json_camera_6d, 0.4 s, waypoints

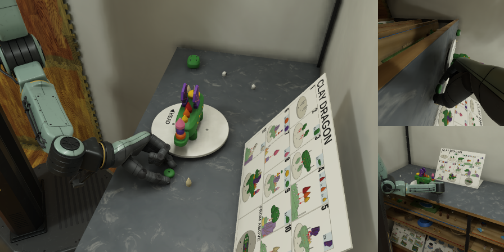R -57 117 891, 81 54 22, 26 -67 70, 18, tips 19 31 149, 20 85 150, 8 52 90, -13 48 80. Base. Camera 715, -1 -72 -69
{"arm": {"position": [-0.057, 0.117, 0.891], "rotation": [-0.526, 0.508, 0.682, 0.259, -0.668, 0.698], "gripper": 0.018, "thumb": [0.019, 0.031, 0.149], "index": [0.020, 0.085, 0.150], "middle": [0.008, 0.052, 0.090], "ring": [-0.013, 0.048, 0.080]}, "base": [0.000, 0.000, 0.000]}

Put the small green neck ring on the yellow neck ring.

{"arm": {"position": [-0.057, 0.117, 0.891], "rotation": [-0.527, 0.507, 0.682, 0.259, -0.668, 0.698], "gripper": 0.006, "thumb": [0.019, 0.041, 0.149], "index": [0.020, 0.077, 0.150], "middle": [0.008, 0.052, 0.090], "ring": [-0.013, 0.048, 0.080]}, "base": [0.000, 0.000, 0.000]}
